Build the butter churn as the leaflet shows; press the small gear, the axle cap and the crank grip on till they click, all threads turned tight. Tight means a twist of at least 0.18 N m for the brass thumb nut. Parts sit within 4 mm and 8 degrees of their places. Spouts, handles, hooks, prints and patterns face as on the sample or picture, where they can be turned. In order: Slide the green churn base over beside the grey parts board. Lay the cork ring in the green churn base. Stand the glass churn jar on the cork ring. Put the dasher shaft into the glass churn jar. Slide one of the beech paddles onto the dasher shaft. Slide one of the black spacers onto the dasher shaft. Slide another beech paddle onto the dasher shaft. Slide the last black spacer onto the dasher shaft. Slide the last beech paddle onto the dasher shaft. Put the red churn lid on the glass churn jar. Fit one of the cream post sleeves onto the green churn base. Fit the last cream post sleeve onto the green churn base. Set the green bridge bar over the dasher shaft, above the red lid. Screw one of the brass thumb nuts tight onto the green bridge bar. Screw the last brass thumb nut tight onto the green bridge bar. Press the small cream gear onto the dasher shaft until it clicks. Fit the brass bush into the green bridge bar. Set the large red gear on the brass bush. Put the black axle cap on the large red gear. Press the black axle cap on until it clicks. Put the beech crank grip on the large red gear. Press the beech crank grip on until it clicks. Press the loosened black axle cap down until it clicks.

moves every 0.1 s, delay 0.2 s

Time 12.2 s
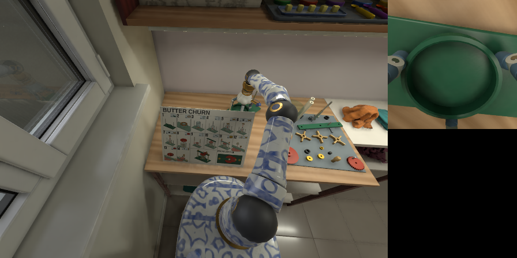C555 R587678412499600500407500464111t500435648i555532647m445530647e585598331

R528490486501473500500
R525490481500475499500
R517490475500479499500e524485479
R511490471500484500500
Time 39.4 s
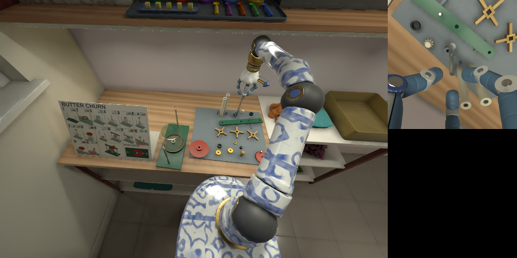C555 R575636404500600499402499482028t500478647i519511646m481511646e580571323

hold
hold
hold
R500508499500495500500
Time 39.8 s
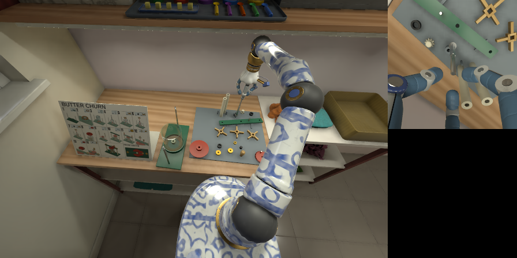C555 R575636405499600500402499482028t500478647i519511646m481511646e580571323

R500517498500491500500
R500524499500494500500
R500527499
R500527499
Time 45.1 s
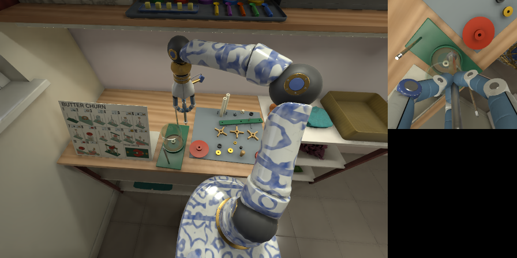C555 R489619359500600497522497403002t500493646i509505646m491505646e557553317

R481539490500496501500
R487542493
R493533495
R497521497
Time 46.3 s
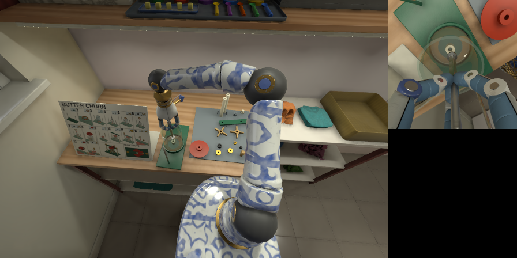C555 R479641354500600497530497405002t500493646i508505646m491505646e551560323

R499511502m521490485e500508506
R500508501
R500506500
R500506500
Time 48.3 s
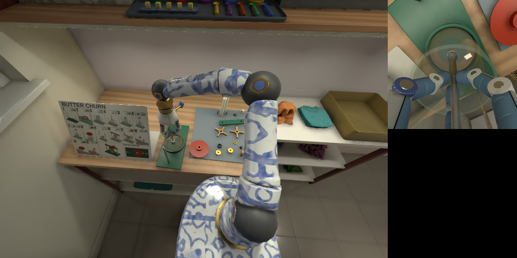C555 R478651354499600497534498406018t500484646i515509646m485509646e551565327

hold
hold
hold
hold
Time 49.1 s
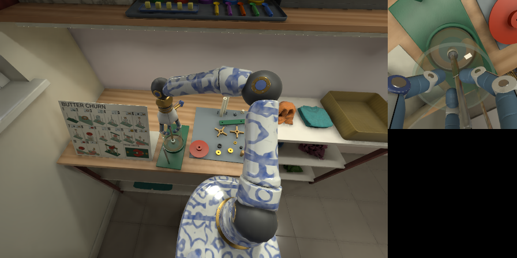C555 R478646354499600497533498406021t500481646i516509646m484509646e551563325

R501468501500501500500
R505471501500503500500t500498500i502501500m498501500
R518479504500511499500e512491490
R532488507500520499500t500497500i503502500m497501500
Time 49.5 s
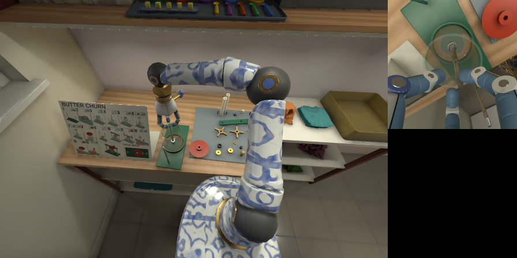C555 R480631355499600498529498404023t500480646i517510646m483510646e553557321

R542499509500525500500t500497500m497501500
R546509510500527500500t500497500i503502500m497502500
R547516510500526500500t500497500m497502500
R547520510500524499500t500497500i503502500
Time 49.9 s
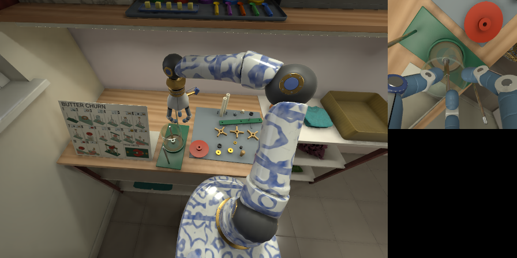C555 R496631358498600498496498400029t500477646i520511646m480511646e563552314

R546522510500521499500t500497500i503502500m497502500
R545523510500519499500t500497500
R544523509501517500500t500497500i503502500m497502500
R544524509501515500500e520505495
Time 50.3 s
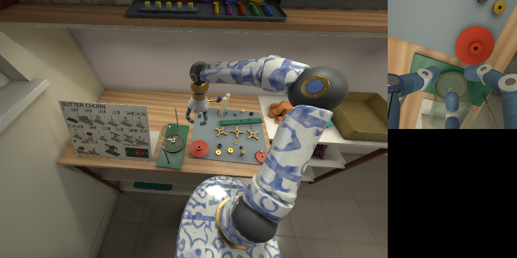C555 R519642363498600499460498408038t500473646i523514646m477513647e572551309

R544524509500514499500e520507498
R544524510500513499500t500497500i503501500m498501500
R544524509501512499500i502501500m498501500
R544524509501512499500t500497500i502501500m497502500
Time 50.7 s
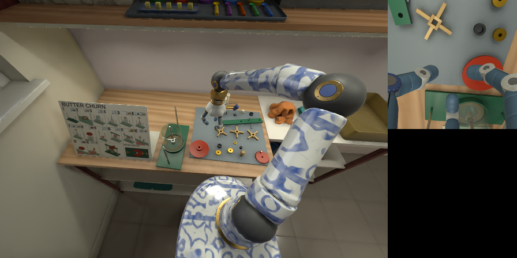C555 R537652367498600499443498418042t500471646i525515646m475515647e581554307

R544524510500513499500t500497500i502501500
R544524510500513499500i502501500m498501500
R544524509501512499500
R542523509501511499500
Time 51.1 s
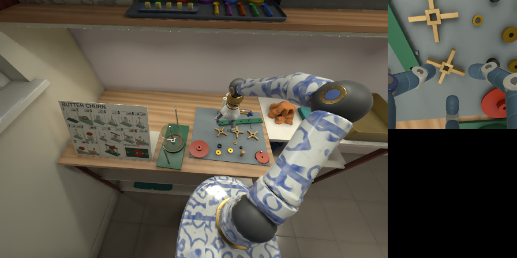C555 R557663371499600500428499430049t500467646i528516646m472516647e588559308

R534518508500507500500
R525513505500504500500
R513507502
hold
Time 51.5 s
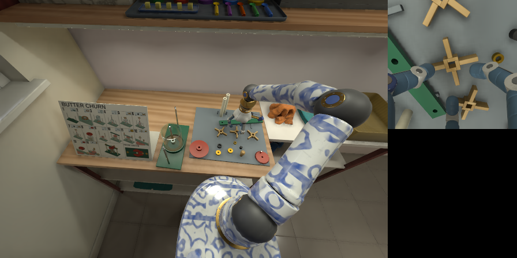C555 R572672374498600500420499439050t500467646i529516647m472516647e594565309

hold
hold
hold
hold
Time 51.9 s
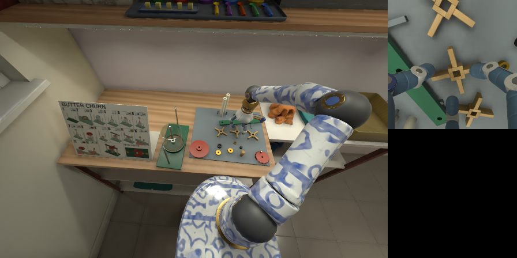C555 R573672374499600500420499440050t500467646i529516647m471516647e594565309

R500509500e503506503
R500519500501500499500e504511506
R500519501e502510507
R500514500e500507506
R500508500
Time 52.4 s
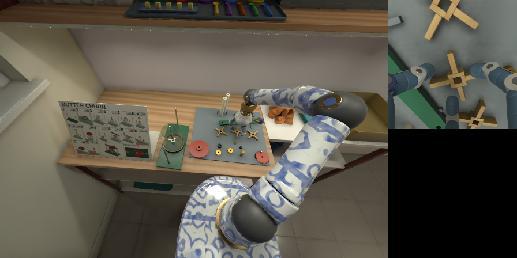C555 R573678374500600501420500439050t500467646i529516647m471516647e595569311

R500502500
hold
Rt500505500i495497500m505497500
Rt500511500i491495500m509495500
Rt500511500i490494500m510494500
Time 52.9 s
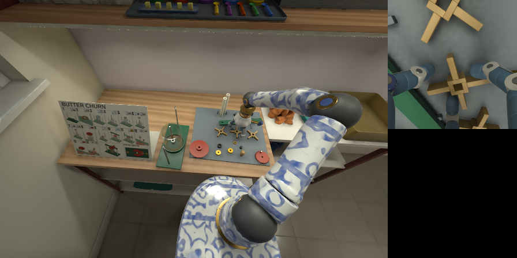C555 R573680374500600501420500440048t500468646i528516646m472516646e595569312

Rt500511500i490494500m510494500
Rt500501500i497499499m503498499
Rt500502498i494497496m506497496
Rt500505497i489495494m511495494
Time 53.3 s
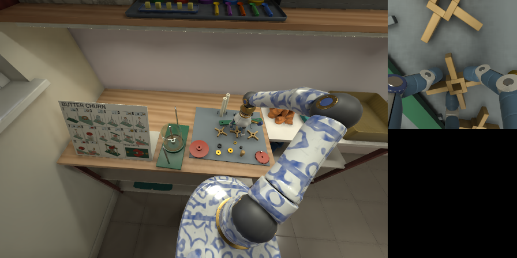C555 R573680374500600501420500439028t500480646i521511647m480511647e595569312

Rt500507497i487494494m513494494
Rt500507497i486494494m514495494
hold
R500497500
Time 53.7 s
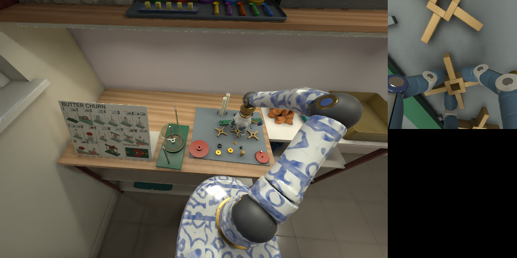C555 R573680374500600501420500440024t500482645i520509645m481509645e595569312

R500491500
R500487500
R500486500
R501489500
R500494500
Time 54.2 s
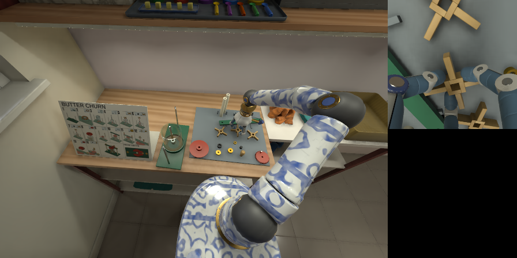C555 R573676374500600501420500440024t500482644i519509645m481509645e594567310

hold
R500500500
hold
R495497499500501500500
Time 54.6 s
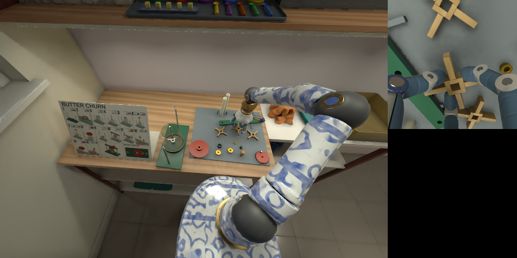C555 R573674374500600501420500440024t500482644i519509645m481509645e594566309

R485492497500503500500
R474485495500508500500
R464479493499515500500
R458476493499521500500
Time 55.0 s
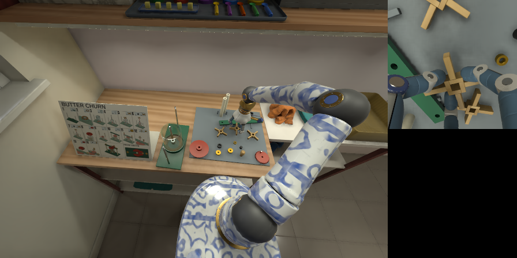C555 R564669373500600501415500447024t500482644i519509645m481509645e591562309

R456476493499524500500
R457476492499525500500
R457475492499525501500
R457475492499526501500e475485496
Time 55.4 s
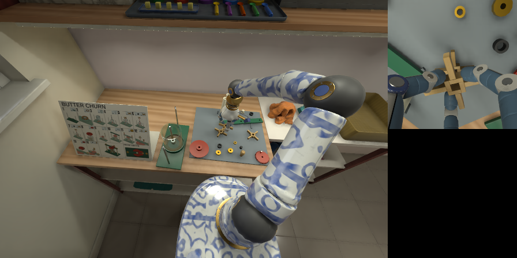C555 R548660370500600500403500477024t500482644i519509645m481509645e577553308

R457476492499527500500e475487496
R457476493499528500500
R456476492499528501500i486495494
R456476492499529501500
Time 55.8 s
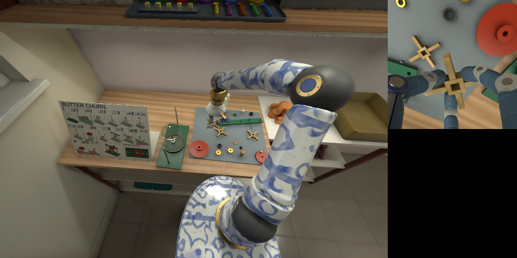C555 R528649367500600499402500518024t500482644i519509645m481509645e565547306

R457476492500530501500
R457477492500528501500
R456478491499525501500
R456481490499522500500
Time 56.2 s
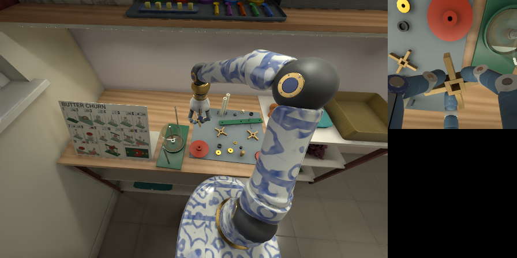C555 R508638363498600499419499559024t500482644i519509645m481509645e553543303

R455484489500517500500
R459488489500512501500
R468493491500506501500
R481497494500502501500
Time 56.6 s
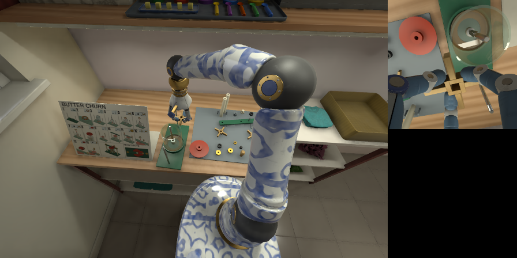C555 R487630358497600499439500579024t500482644i519509645m481509645e544542303

R492499497
hold
hold
Rt500505498m515496494
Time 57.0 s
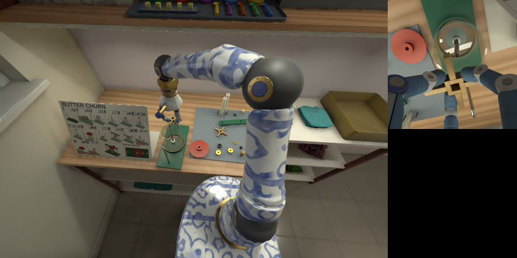C555 R483630357497600499440499580024t500482644i519509645m481509645e541543303

hold
R498501496500499500500
R494504489500497500500m514496494
R492505486500496500500
R493505487500496500500i485496494e501499498
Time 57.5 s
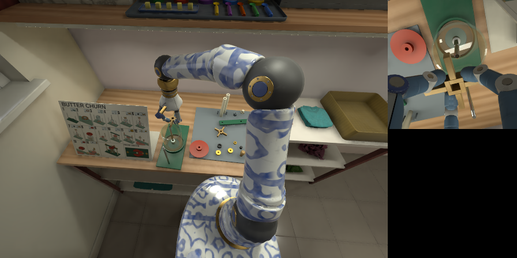C555 R483631356497600498439499579024t500482644i519509645m481509645e541542303

R496506491
R498507495
R499506498
R500506499
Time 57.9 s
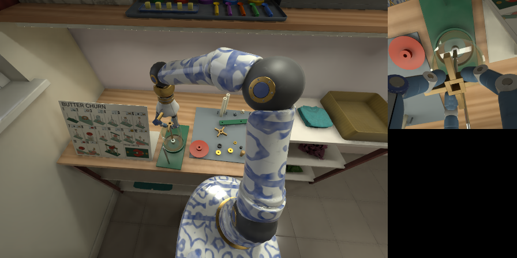C555 R480633351497600498435499576024t500482644i519509645m481509645e541542303

R500505500i486495494
hold
hold
hold
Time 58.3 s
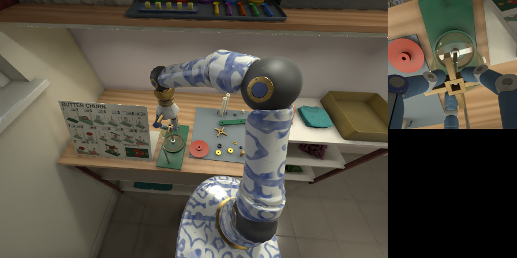C555 R480636350497600498435499576024t500482644i519509645m481509645e541543303

R500508502
R500516504500500501500
R499521505
R499522505
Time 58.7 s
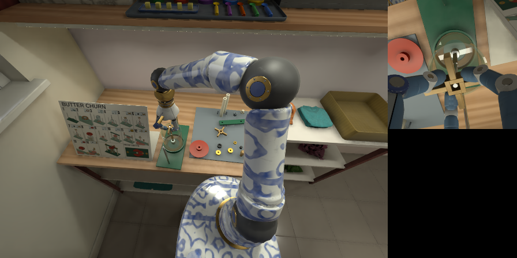C555 R480639351496600498435499576024t500482644i519509645m481509645e540544305

R499522504501500500500
R500519504
R500514502
R500509501500500501500m515496494
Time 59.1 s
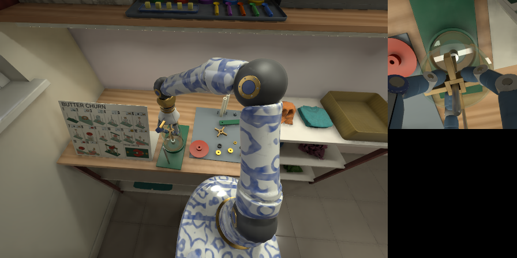C555 R479649353496600499435498576024t500482644i519509645m481509645e539547310

R500504500
hold
hold
Ri485495494
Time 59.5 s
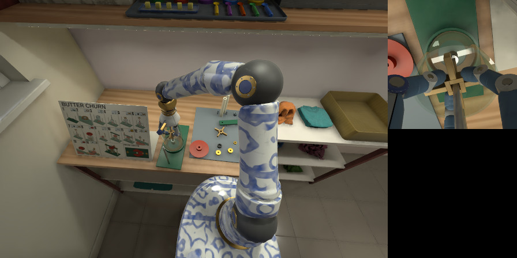C555 R479651353495600499435498576024t500482644i519509645m481509645e539548311

hold
R500499500500502500500
R500499500500505500500
R500500500500505500500
R501500499
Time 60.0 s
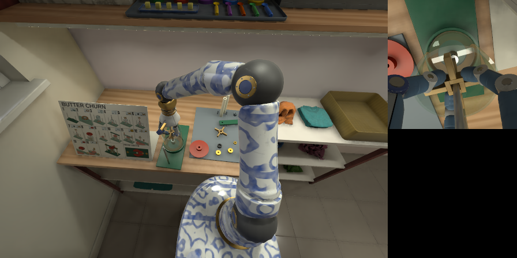C555 R479651353495600499438498578024t500482644i519509646m481509646e538548311

R501500498t500502499i492497497m508498497
Rt500499500i499500500m501500500
Ri501500500m499500500
Rt500499500i501501500m499501500
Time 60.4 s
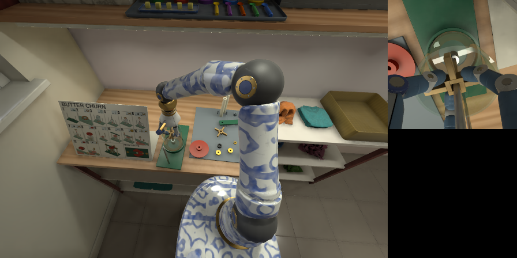C555 R480651353495600499440498580025t500481645i520509646m481509646e538548310

Rt500498500i501501500m498501500
Rt500498500i502501500m498501500
Rt500498500i502501500m499501500
hold
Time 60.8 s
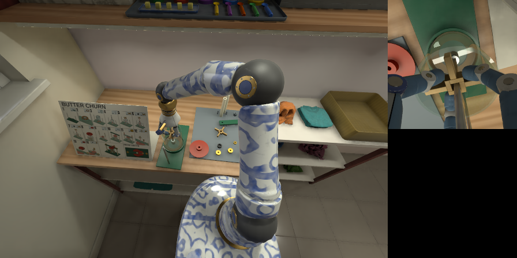C555 R480651353495600499440498580030t500479645i522510646m478510646e538548310

Rt500497501i500501500m499501500
Rt500496501i500502500m499502500
Rt500496501
hold
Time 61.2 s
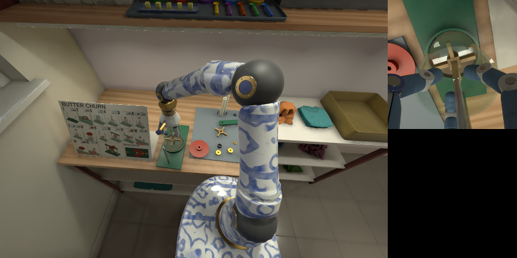C555 R480651353495600499440498580034t500475646i523512646m478512646e538548310

Rm499502501
R500494500
R500483500
R501473500
R501468500
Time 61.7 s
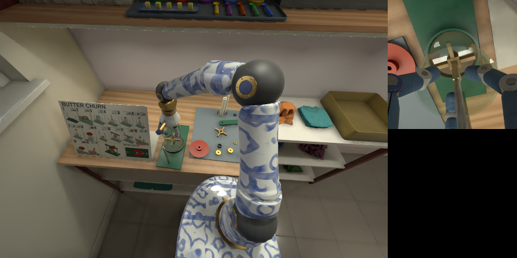C555 R480648353495600499440498580037t500474646i523513646m477513647e539547309

R501467500t500499501
R501467501
R510472504500504499500
R525481508500511499500e512493489
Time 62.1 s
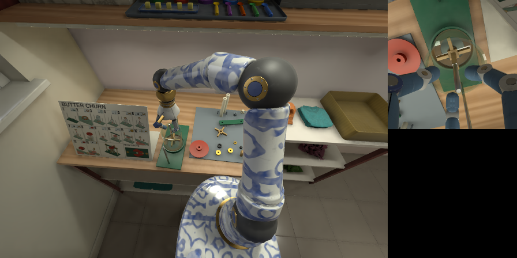C555 R480633353495600499440498580037t500473647i523513646m477514647e540542303

R537492512500517500500
R545502515500520499500
R548509517500519499500
R548512518500516499500
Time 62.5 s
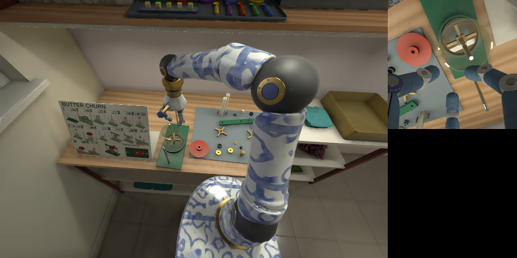C555 R492629357496600500456498590037t500473647i523513646m477514647e546539298

R548513518500514499500
R547513518500512499500
R547514518500511499500
R547514518500511499500
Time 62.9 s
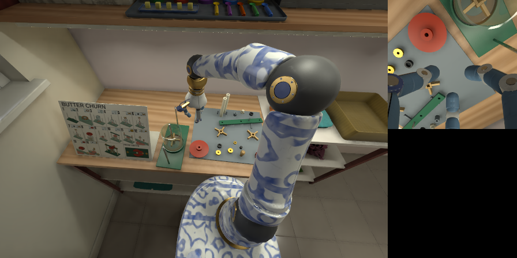C555 R514634365497600501479498598037t500473647i523513646m477514647e552540298

R546515518500511499500
R546515519500512499500
R546516520500512499500
R546516519501512499500e519513514
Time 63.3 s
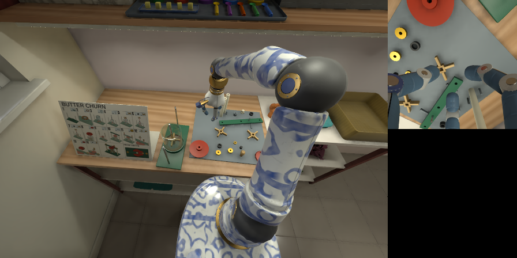C555 R535641373498600501496499600037t500473647i523513646m477514647e558543303

R545516519501512499500
R545517520500513499500
R544519522500513499500
R543519522500513499500
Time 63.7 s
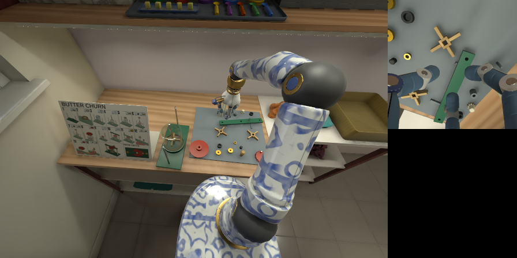C555 R556648382499600501515499599037t500473647i523513646m477514647e566550310

R542519523501512499500
R541519524501512499500
R541520525500511500500
R540521526501510500500
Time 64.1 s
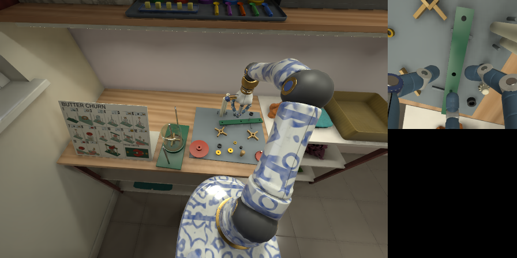C555 R575657392500600500534500594037t500473647i523513646m477514647e573561319

R539521527501508499500
R538521527501506499500
R533518524501504499500
R524513518
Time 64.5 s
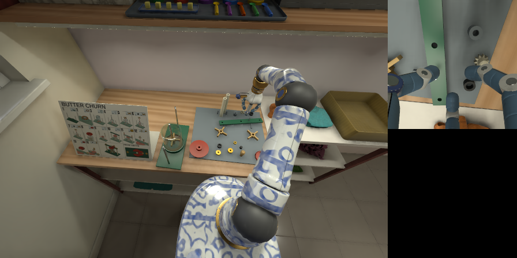C555 R596668404500600500548500588037t500473647i523513646m477514647e579580329

R514508511501501499500
R505504505
hold
hold
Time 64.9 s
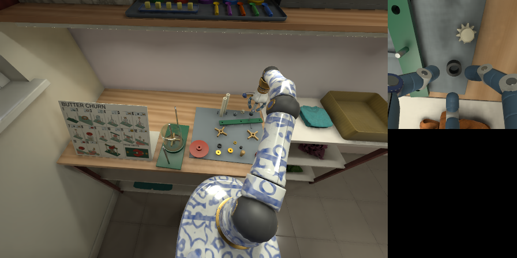C555 R603672409500600500550500586037t500473647i523513646m477514647e580591333

R500499500
hold
R500501500
R499510500
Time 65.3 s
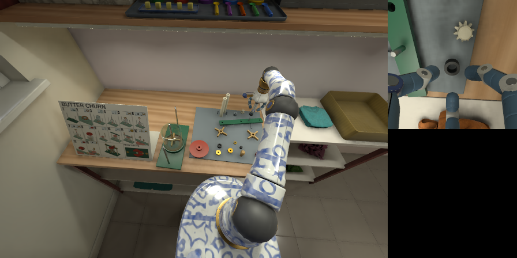C555 R603672410501600501550499587037t500473647i523513646m477514647e580591333

R498519500500500501500
R498519500
R499515500
R500508500
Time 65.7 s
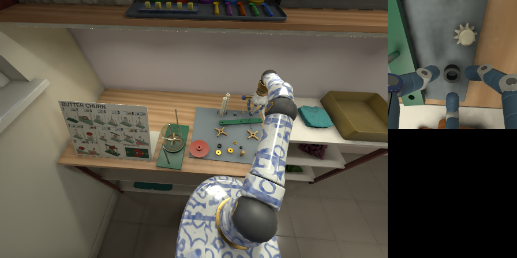C555 R602679409500600500550500587037t500473647i523513646m477514647e580594333

hold
hold
Rt500503500i498499501m503498500
Rt500509500i493496501m508495500
Rt500502499i498499499m502499499
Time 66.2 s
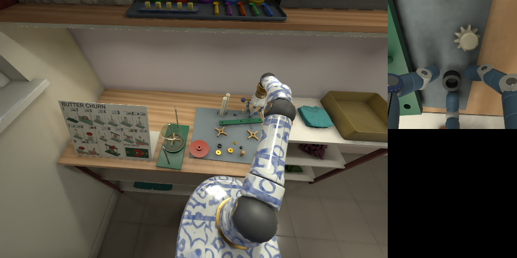C555 R602680410500600501550500587036t500474647i523513646m477513647e581595334

Rt500506498i493496497m507496497
Rt500509497i489494495m511494495
Rt500510497i489494496m512493496
Rt500498501i501501501m498501501
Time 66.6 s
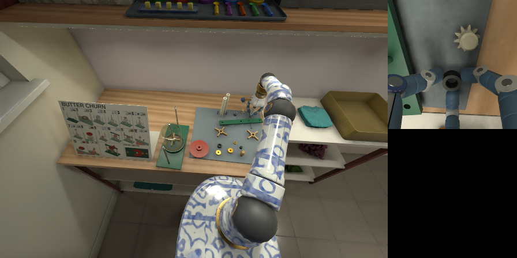C555 R602680410500600501550500587020t500481645i516509645m485509645e581595334

Rt500501499i497499499m502498499
Rt500505497i493496496m506496496
Rt500507497i492495496m508495496
R500499500i492495496m509495496
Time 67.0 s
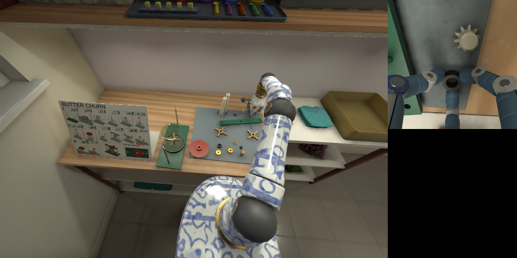C555 R602680410500600501550500587020t500481645i516509645m485509645e581595334

R500494500
R500489500
R500486500
R500486500m507495496
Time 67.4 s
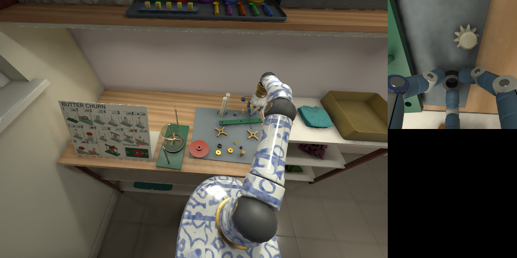C555 R602677410500600501550500587019t500481645i516508645m485509645e580594333

R500491499
R500497499
hold
hold
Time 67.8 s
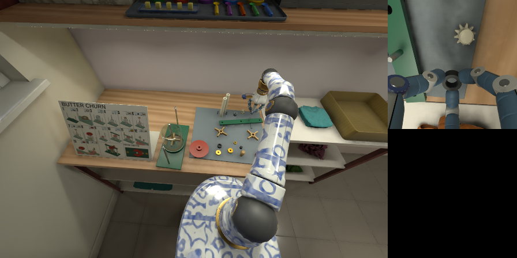C555 R602674409500600501550500587019t500481645i516508645m485508645e580592333

R491496495500499500500
R481491488500498500500
R470486480500494500500e496459485
R462483475499490500500e493455481
R457480473499486500500e490457480
